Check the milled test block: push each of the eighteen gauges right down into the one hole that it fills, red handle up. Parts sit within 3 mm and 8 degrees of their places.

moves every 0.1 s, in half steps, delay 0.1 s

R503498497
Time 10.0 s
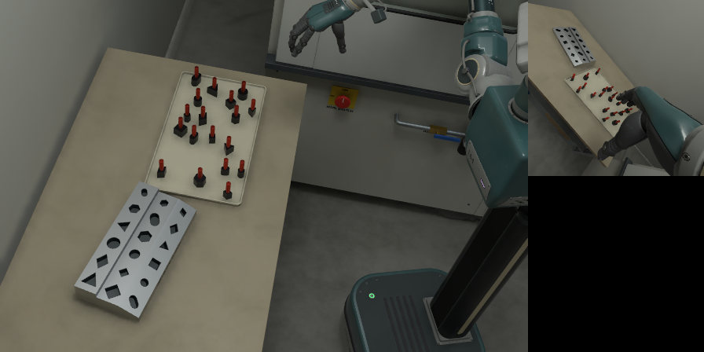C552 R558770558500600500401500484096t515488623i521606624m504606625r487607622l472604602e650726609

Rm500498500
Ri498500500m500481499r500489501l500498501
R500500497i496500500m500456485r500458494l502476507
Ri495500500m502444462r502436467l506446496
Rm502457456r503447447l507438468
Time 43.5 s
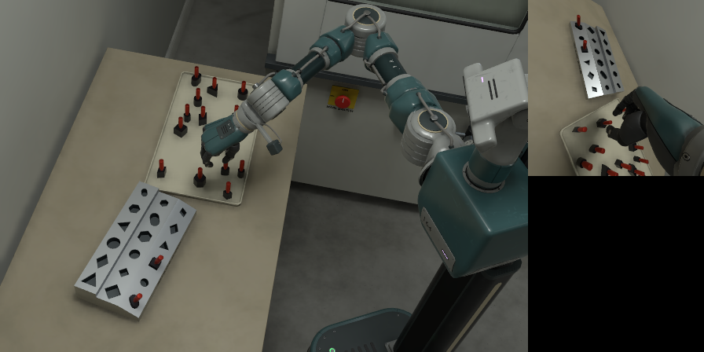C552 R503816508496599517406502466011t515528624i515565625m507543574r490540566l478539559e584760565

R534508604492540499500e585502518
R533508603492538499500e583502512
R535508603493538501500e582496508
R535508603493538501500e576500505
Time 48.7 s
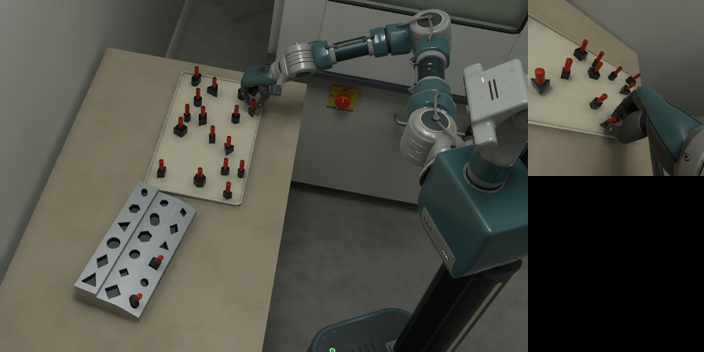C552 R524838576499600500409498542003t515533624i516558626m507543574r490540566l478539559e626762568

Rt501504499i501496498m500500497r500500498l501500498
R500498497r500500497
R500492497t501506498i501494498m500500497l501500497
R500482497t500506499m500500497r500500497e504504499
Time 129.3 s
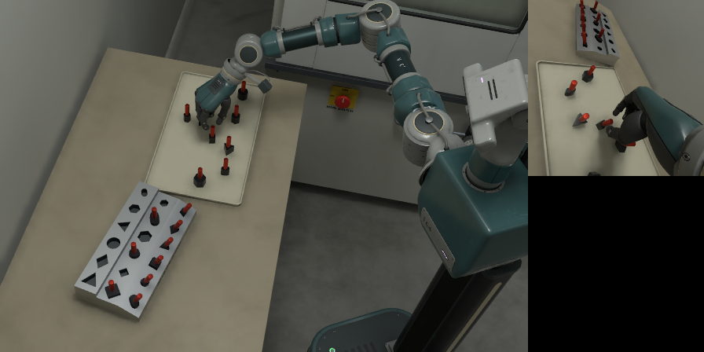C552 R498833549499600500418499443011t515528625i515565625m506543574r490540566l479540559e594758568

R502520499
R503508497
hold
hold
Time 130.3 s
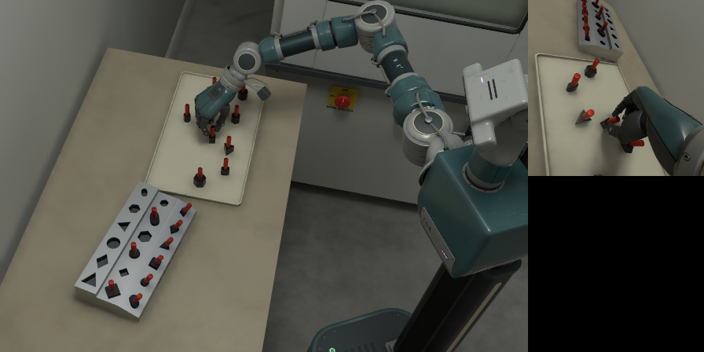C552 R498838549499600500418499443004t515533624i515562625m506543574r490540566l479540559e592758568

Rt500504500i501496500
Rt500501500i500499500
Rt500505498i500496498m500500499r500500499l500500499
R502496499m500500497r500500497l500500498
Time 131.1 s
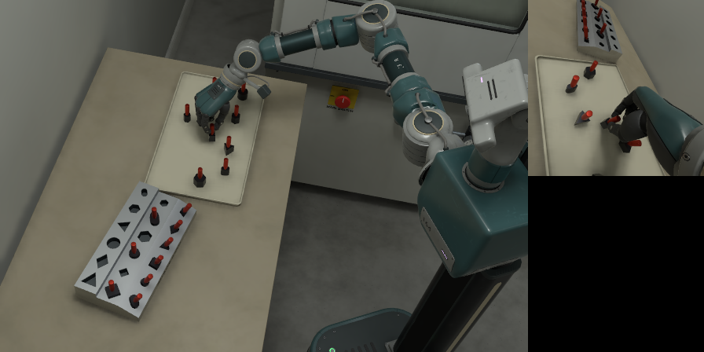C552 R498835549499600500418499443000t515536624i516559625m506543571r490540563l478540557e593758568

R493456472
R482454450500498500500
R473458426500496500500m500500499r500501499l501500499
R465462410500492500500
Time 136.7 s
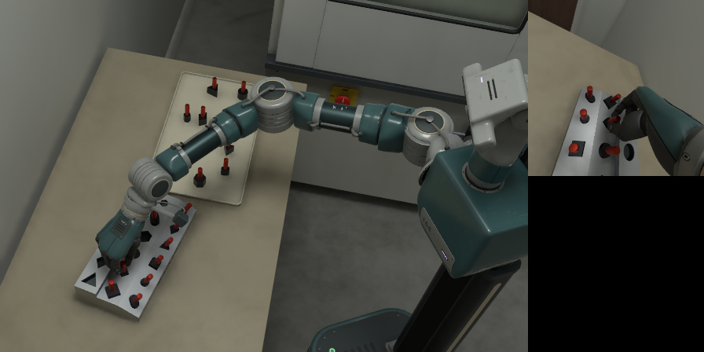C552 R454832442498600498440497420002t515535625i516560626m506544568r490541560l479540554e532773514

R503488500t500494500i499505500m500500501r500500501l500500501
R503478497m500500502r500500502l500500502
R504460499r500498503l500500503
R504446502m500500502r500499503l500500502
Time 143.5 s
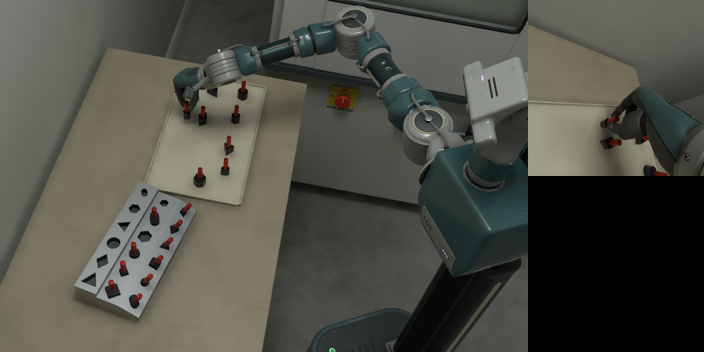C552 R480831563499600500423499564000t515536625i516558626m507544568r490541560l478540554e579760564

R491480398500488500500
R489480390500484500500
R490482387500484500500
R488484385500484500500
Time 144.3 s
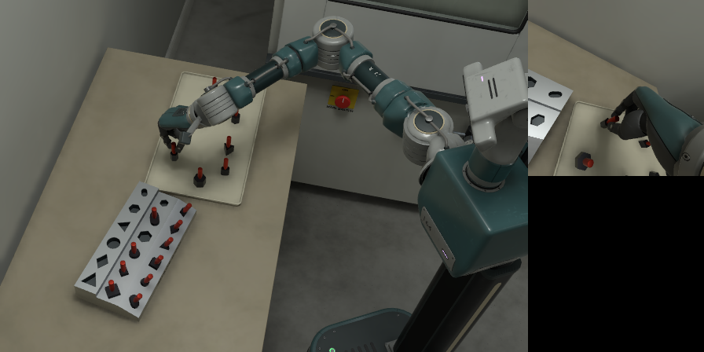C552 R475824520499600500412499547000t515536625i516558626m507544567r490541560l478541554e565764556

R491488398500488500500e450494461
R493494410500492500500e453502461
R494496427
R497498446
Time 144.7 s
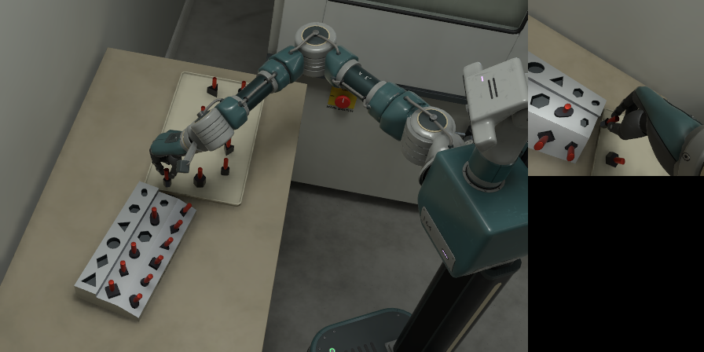C552 R472822498499600500408499539000t515536625i516558626m507544567r490541560l478541554e554762548

R500506469
R503512487
R503512497
R502506499t501508498r500501499
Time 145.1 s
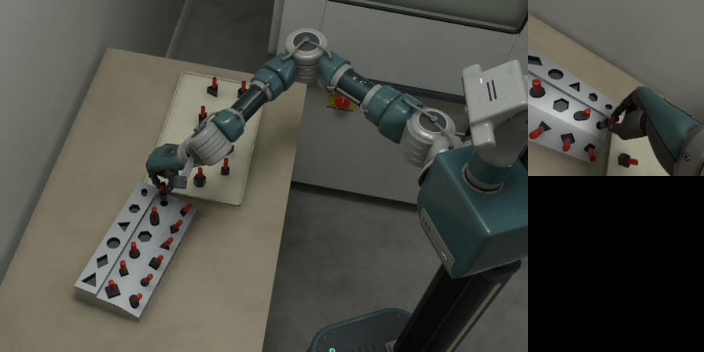C552 R471824491499600500408499538000t515536625i516558626m507544567r490541560l478541554e550763544

R502502499
hold
hold
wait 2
R504504499497498503500
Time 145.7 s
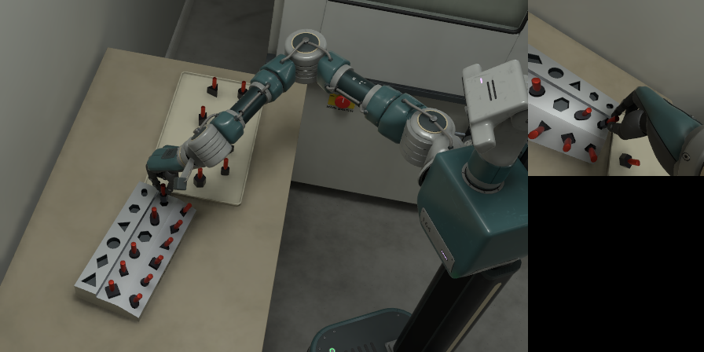C552 R471825491499600500408499538000t515536625i516558626m507544567r490541559l478541554e549763544

R504510499495496504500
R504512499
R504510499
R503512497
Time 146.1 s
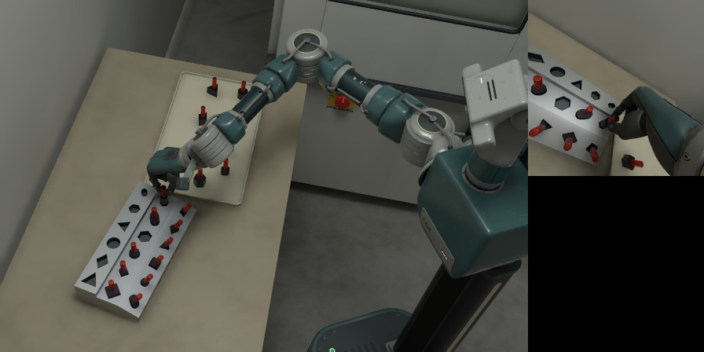C552 R472827491498600498407499537000t515536625i516558626m507544567r490541559l478541554e550764545

R502512499
R502512499
R503510500
hold
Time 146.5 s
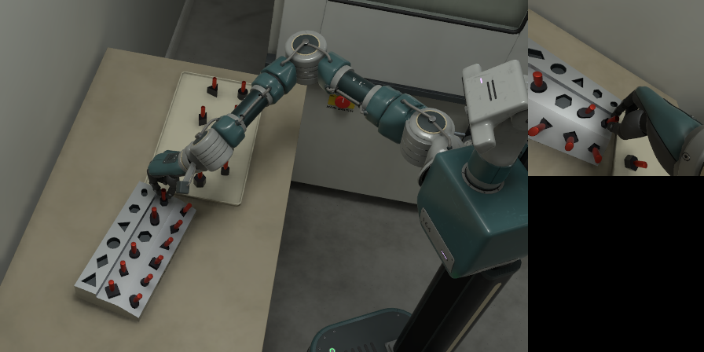C552 R472830491498600498407499537000t515536625i516558626m507544567r490541559l478541554e550765544

hold
hold
R503504497
R503510497
R502510499
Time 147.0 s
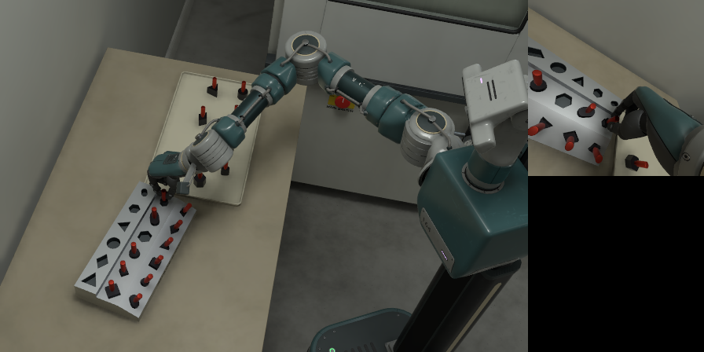C552 R472831491498600498407499537000t515536625i516558626m507544567r490541559l478541554e550765544

R502506499
hold
hold
hold
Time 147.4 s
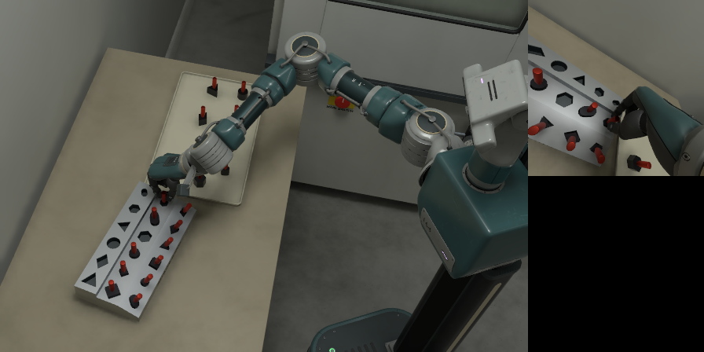C552 R471832491498600498407499537000t515536625i516558626m507544567r490541559l478541554e550766544

R503502500t501504499i501496499
Rt500501500i500501500
R503500500t500499500
Rt500498500i500502500
Rt500498500i500502500
R503494497t500497500i499503500
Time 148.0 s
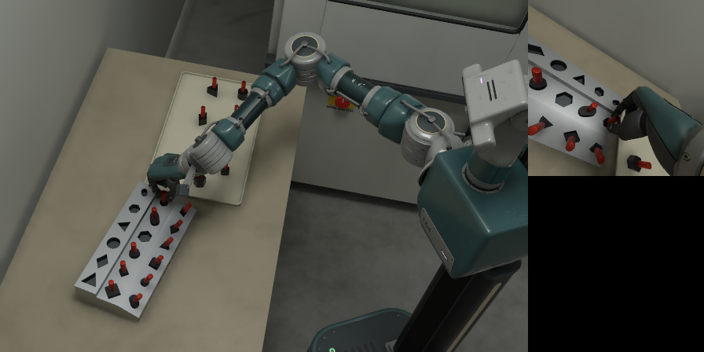C552 R471832491498600498407499537003t515533626i516560626m507544567r490541559l478541554e550766544

R503486497t500494499i499507499m500500502r500500502l500500502
R504476499i499505499m500499503r500498503l500499504
R504464502t500497499m500499504r500498504
R507456505m500499503l501499503
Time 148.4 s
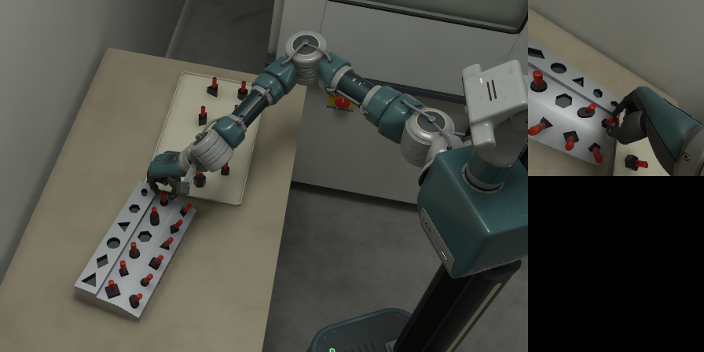C552 R472829491498600498407499537011t515528625i515565625m507543570r490540562l478540557e550765544

R517460514500496500500r500500502
R528470528500490500500m499500502r500500502l501500501
R545488548502480499500l500500501
R554500559502470499500r500501502
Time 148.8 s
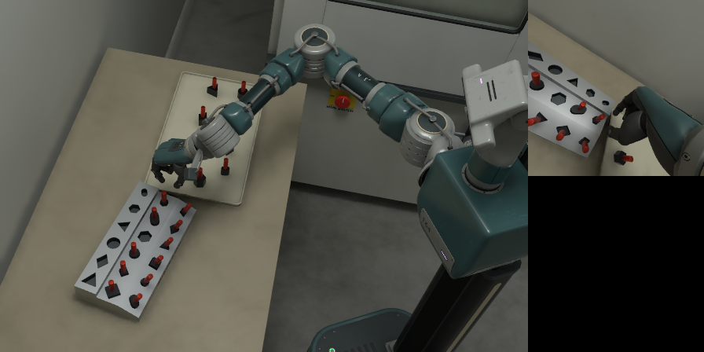C552 R475822495498600498405498532011t515528624i515566625m506542573r490540565l479539559e555763549

R559508565502464499500m500501501
R558512564502464499500i500499500m500501501
R550514555502474499500
R541516544502484499500
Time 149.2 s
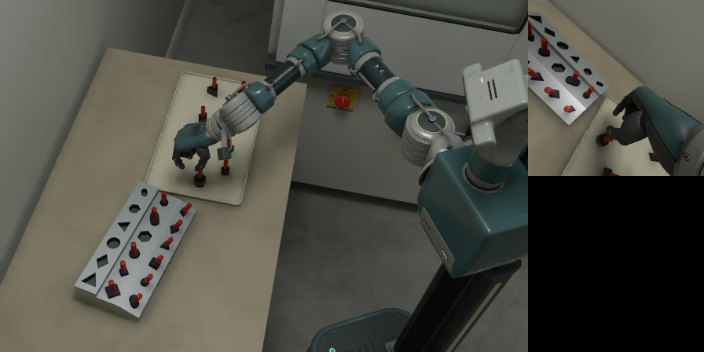C552 R487824509499600499400499509011t515528624i515566626m506543574r490540566l478539559e572762560

R527516527
R514516514
R505512503
R503508500
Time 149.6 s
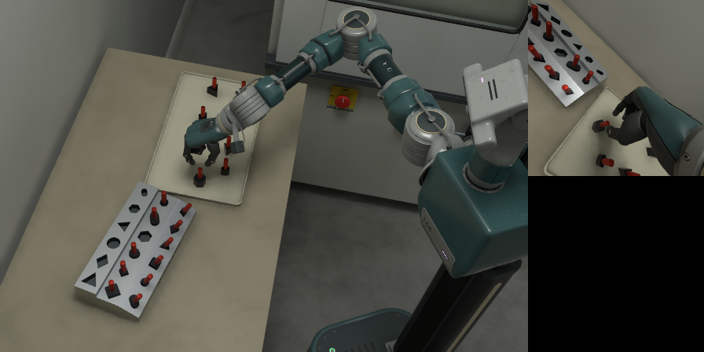C552 R492828514499600500400499504011t515528624i515565626m506543574r490540566l478539559e580761564

hold
R503500497
hold
hold
R502498499
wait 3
R502510499
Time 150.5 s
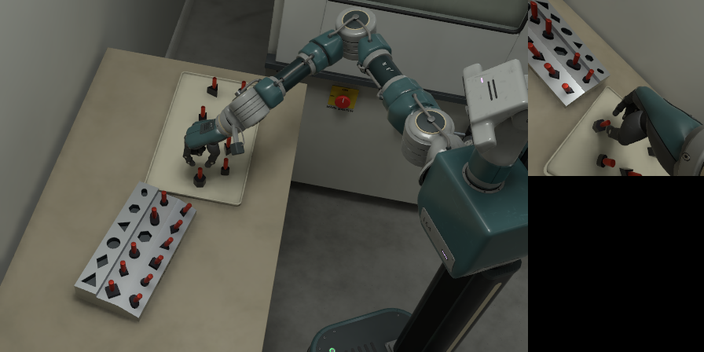C552 R492829514499600500400499504011t515528624i515565626m506543574r490540566l478539559e580761564

R502522499
R503534500
R503536500
R504530499
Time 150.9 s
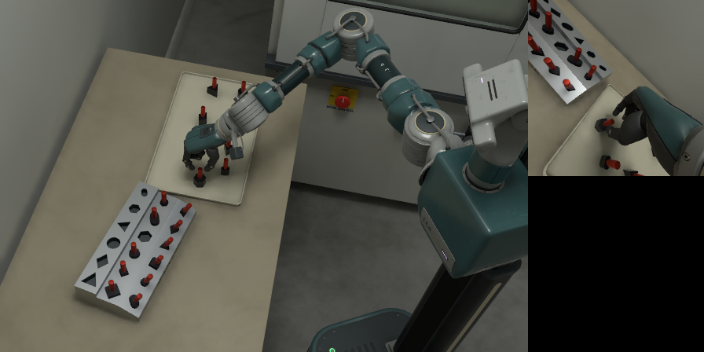C552 R491834514500600500400500504011t515528624i515565626m506543574r490540566l478539559e579762564

R503518497
R503510497
R502502499
hold
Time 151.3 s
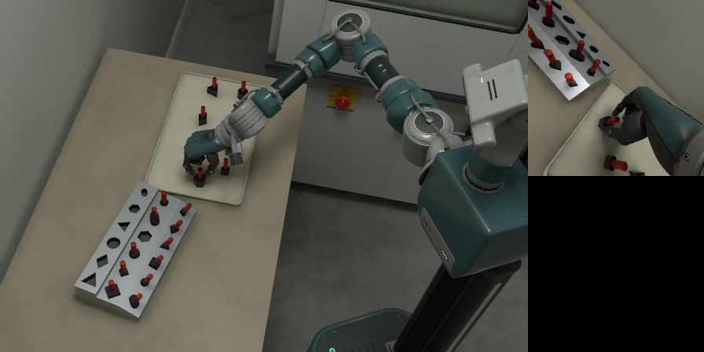C552 R491838514499600500400499504011t515528624i515565626m506543574r490540566l478539559e578762563

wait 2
Rt500503500i500497500
Rt500505500i500495500
Rt500505500i500494500
Rt500505500i501494500
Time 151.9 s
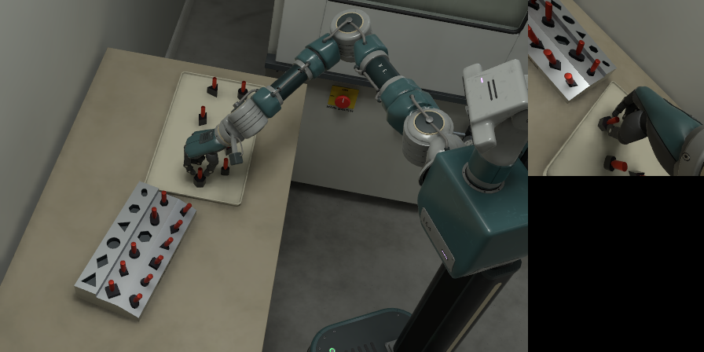C552 R491837514499600500400499504006t515531624i515562626m506543574r490540566l478539559e578762563

Rt500505500i501494500
Rt500499500i501494500
Rt500502499i500497499
Rt501507498i501494498m500500499r500500498l501500499
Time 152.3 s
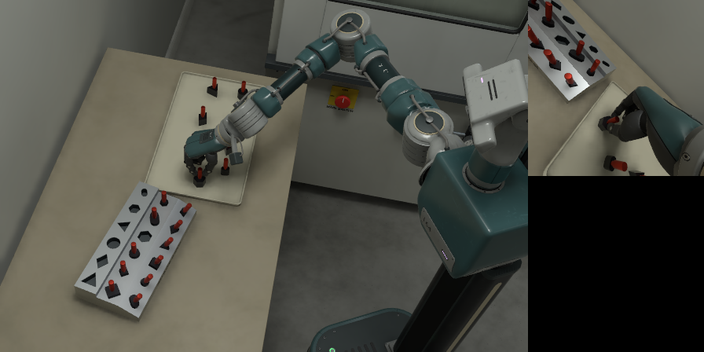C552 R491837514499600500400499504003t515533625i516557626m506543574r490540566l478539559e578762563

Rt501510497i501494497m500500497r500500497l501500497
R504494499i501493498
R503486497m500500497r500500497
R502474499t501508498m500500497r500500497l500500498
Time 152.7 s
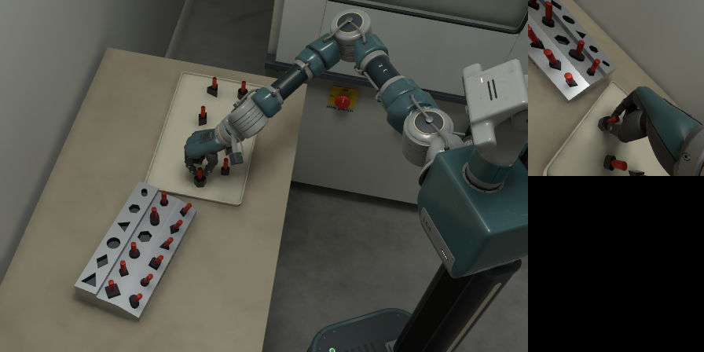C552 R492837514500600500400500504001t515535624i516557626m506543571r490540564l479539557e578762563

R500464497m500500497l500500498
R498448491m500500497r500500497l500501498
R493436482500498500500
R482428463m500500497r500501497l500501498
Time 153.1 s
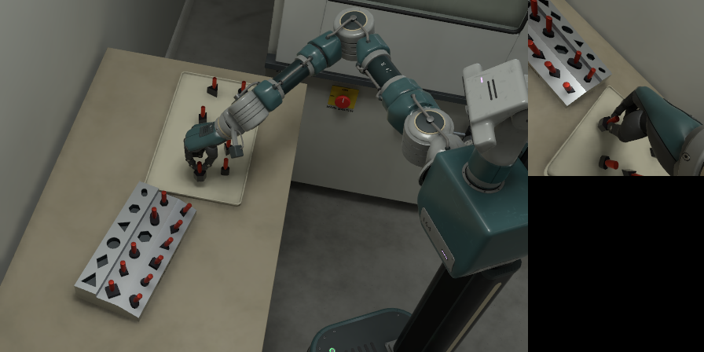C552 R491829513499600500400499504001t515535624i516557626m506544568r490540560l479540554e579761564

R470430444500498500500e455496480
R456442422500496500500e429496468
R449456410m500501498r500501499l500501499e418496456
R444470401500496500500e413500445
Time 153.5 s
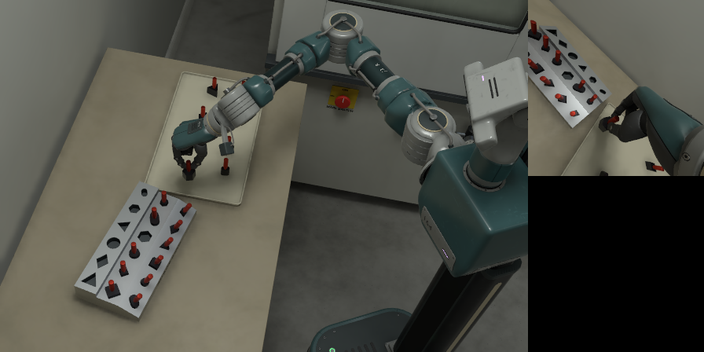C552 R484816501499600500400499502001t515535624i516557626m506544566r490541558l478541553e571761560

R441478401e411496436
R443490399500496500500e415498428
R444498401501496502500
R452514413
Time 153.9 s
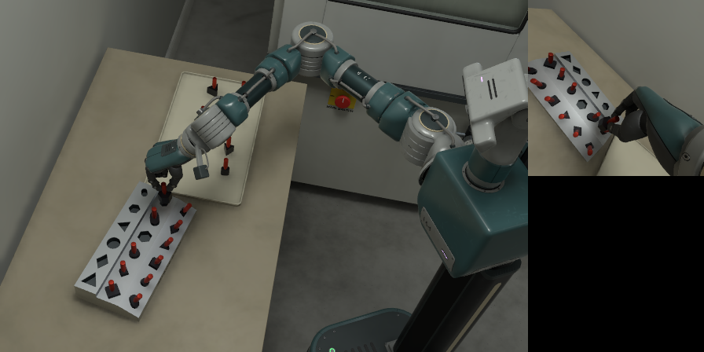C552 R471813480500600500400500499001t515535624i516557626m506545564r490542558l478542552e552760546

R460526427
R475538451
R486542470498498501500
R495536488
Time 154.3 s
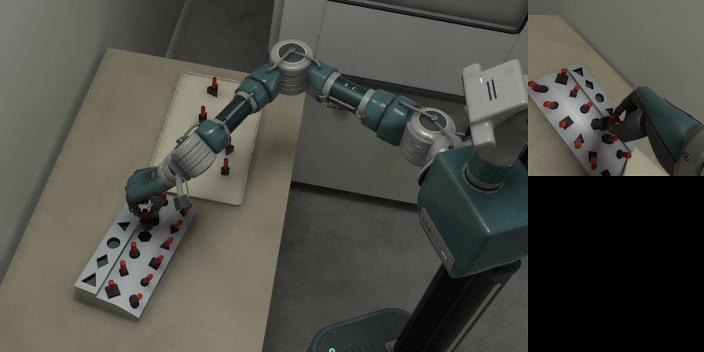C552 R463819467500600500400500499001t515535624i516557626m506545564r490542558l478542552e541762533

R500526497
R502514499
Rt501507498i502491497
R503500497
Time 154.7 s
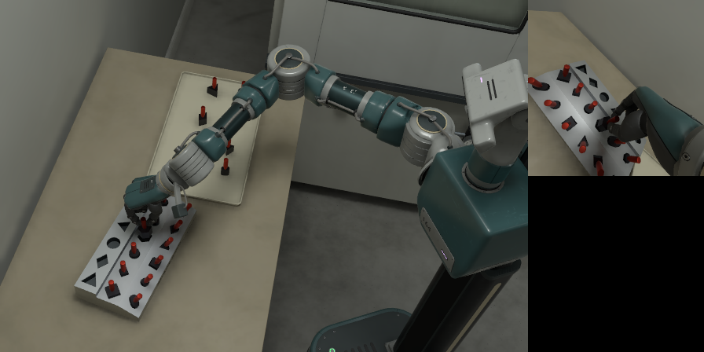C552 R462825466500600499400500498001t515535624i516557626m506545564r490542558l478542552e540765532

R503498500
hold
hold
hold
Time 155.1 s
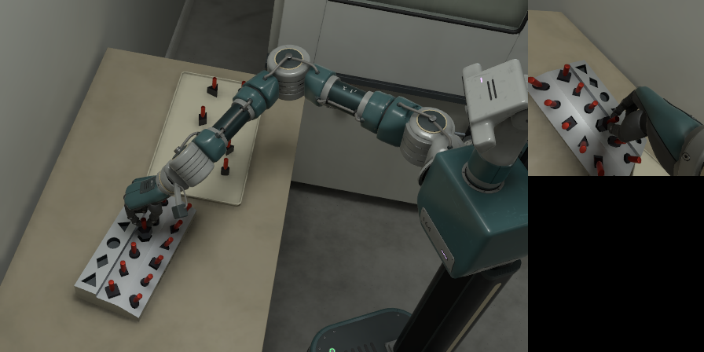C552 R462825466500600499400500498001t515534624i517557626m506545564r490542558l478542552e540765532

R503500500500504503500
R503504500501506504500
R503506500499508506500
R503504500499506506500
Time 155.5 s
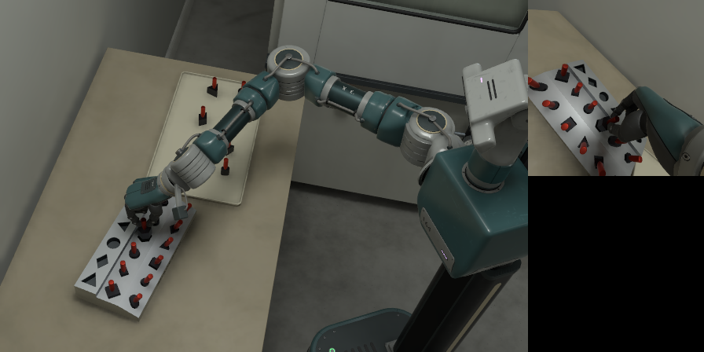C552 R462826466498600499400498501001t515534624i517557626m506545564r490542558l478542552e540766532

R503506500501504504500
R504508499
R504512499
R502512499
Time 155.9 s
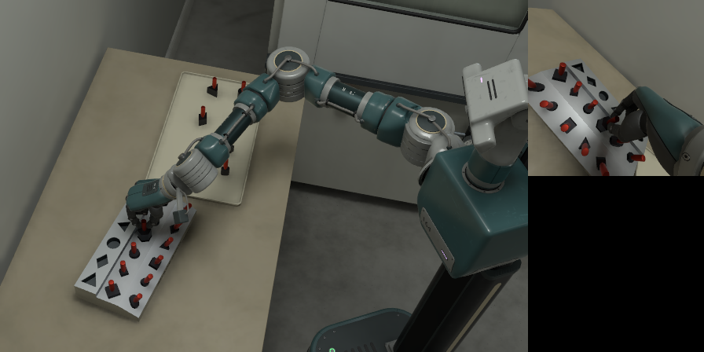C552 R462827467495600500400495503001t515534624i517557626m506545564r490542558l478542552e540767532

R502512499
R503508497
R504504499
hold
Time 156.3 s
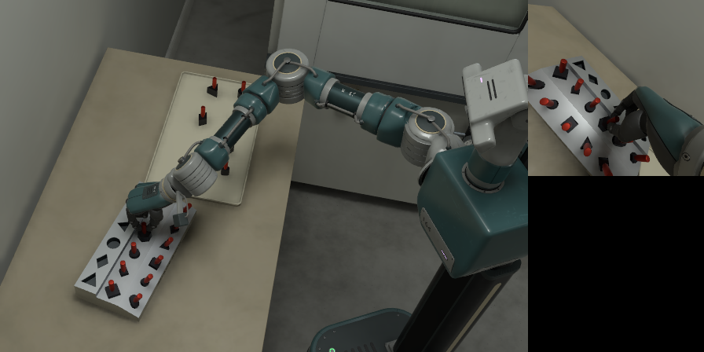C552 R462830467495600500400495503001t515534624i517557626m506545564r490542558l478542552e540768531

hold
hold
R502504499
R502510499
R502510499
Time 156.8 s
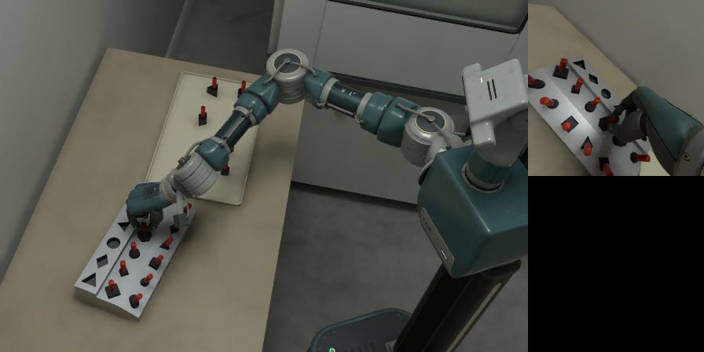C552 R462831467495600500400495503001t515534624i517557626m506545564r490542558l478542552e540768531

R502504499
R503502500
hold
hold
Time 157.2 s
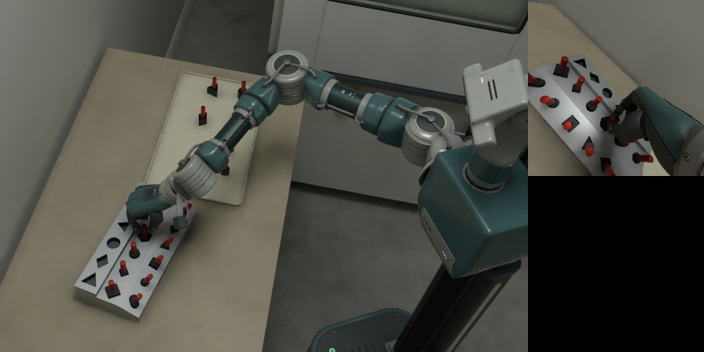C552 R462832466495600499400495503002t515534624i517556626m506545564r490542558l478542552e540769531

Rt501504499i500496499
R503500500t499500500i500500501
Rt500499500i500501500
Rt500498500i500501499
R503498497t500498500i500502499
R503494497t500497500i500503500
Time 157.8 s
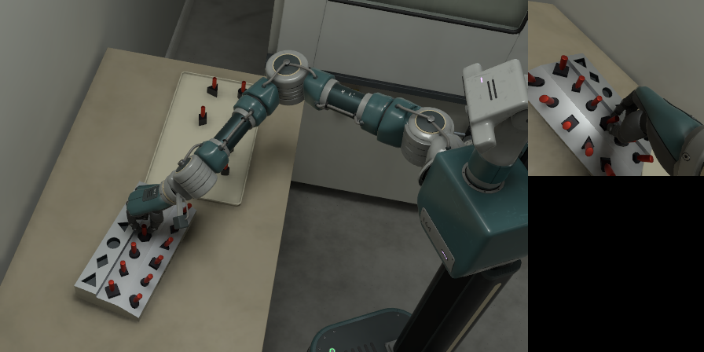C552 R462832467495600500400495503004t515532625i517558626m506545564r490542558l478542552e540769531

R503486497t500495500i499508500m500500502r500500502l500499502
R504476499t500497500i499506500m500501504r500500504l501497503
R506462501m500499507r500499503l501498504e502480506
R507452505i499501500m500500504l500500502
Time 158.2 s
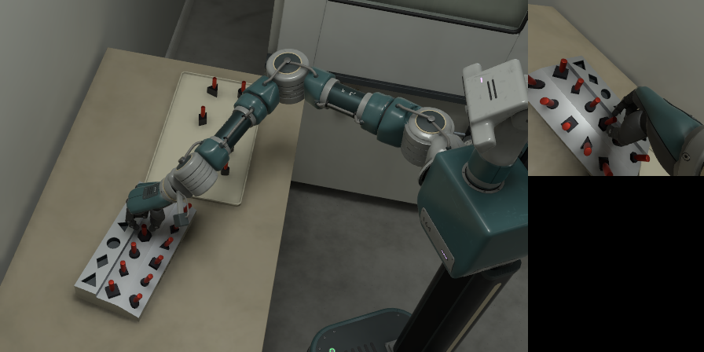C552 R462829467495600500400495503012t515528625i516565626m506545567r490542560l479540554e540768531

R511452522r500500502l500500502
R516464544500498500500m500500502r500500502l500500502
R522472570500496500500m500500502
R527480589499494498500m500500502r500500502l500500502
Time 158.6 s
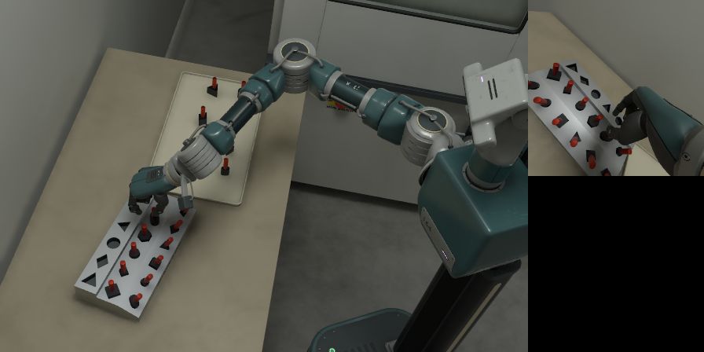C552 R464821473495600500400495502012t515528625i515565626m506544571r490541563l478539557e543764536

R531488604499492498500m500500502r500500502
R532496611502490499500l500500502
R533500613502488499500r500500502
R532502611500488497500m500499501r500499501
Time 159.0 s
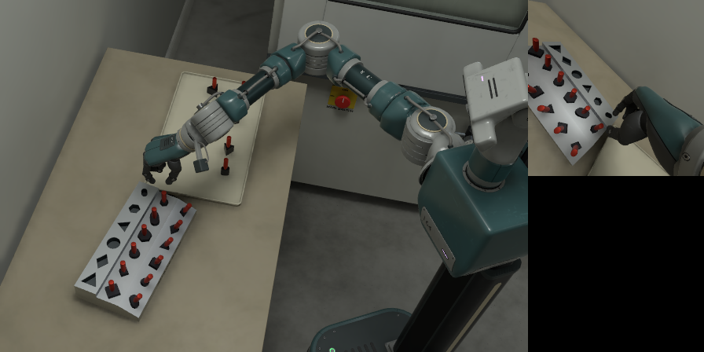C552 R470819495496600500400496496012t515528625i515565626m506544573r490541565l478539559e557762550

R532504611499490498500r500499501
R533506613500490500500m500500501
R533506613500488500500
R533504613502488499500
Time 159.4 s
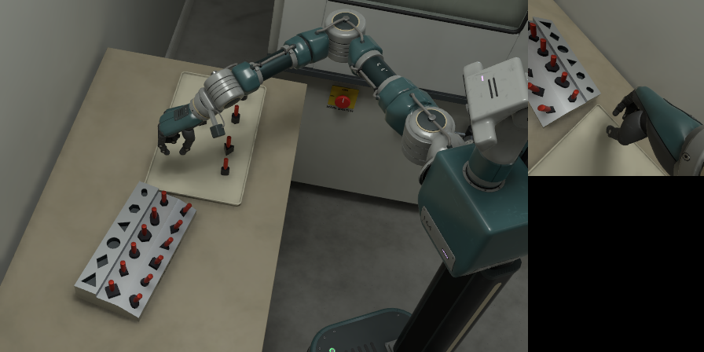C552 R477820518496600499401496488011t515528625i515565626m507543574r490540566l478539560e573761561

R533506613502488499500
R532506614502490499500e552496519
R532506614500490500500e544500516
R532504611500488500500e536502512
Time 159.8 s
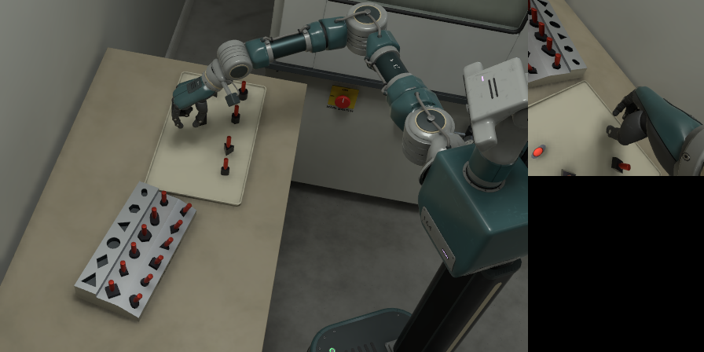C552 R483822542497600500402497480011t515528625i515565626m507544574r490540566l478539560e586759566

R533504610502488499500e528500508
R533506610502488499500e518504506
R533506613502488499500e508506504
R532508611502488499500
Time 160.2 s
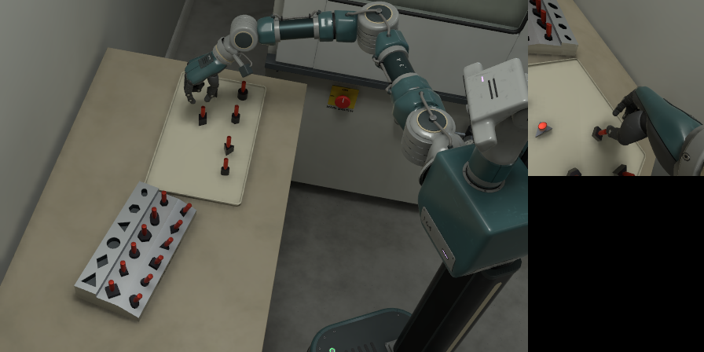C552 R489823566498600500404498472011t515528625i515565626m507544574r490540566l478539560e593759568

R531508604502490499500
R528508594500492500500
R524506576
R517506558
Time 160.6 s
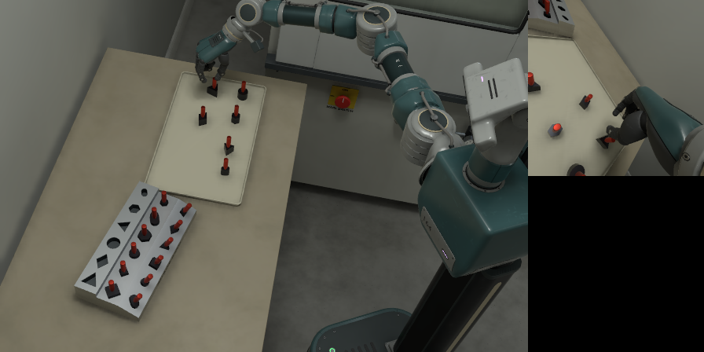C552 R495825587499600499406498466011t515528625i515565626m507544574r490540566l478539560e592760568

R511510535
R507512518503500500500
R505510503
R503506497
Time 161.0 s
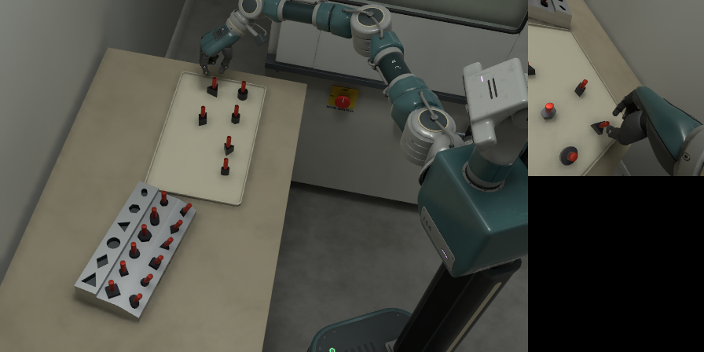C552 R497828594498600500406499466011t515528625i515565626m507544574r490540566l478539560e590761567

hold
hold
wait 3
R503510497
R504522499499500498500
